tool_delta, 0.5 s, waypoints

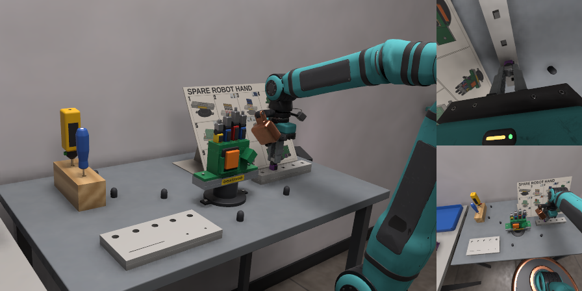R 206 404 1259, 0 100 -1, 63 0 -78, 17. Camera 474, 2 29 96, 100 -7 0

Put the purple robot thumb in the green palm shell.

R498500477500500500483
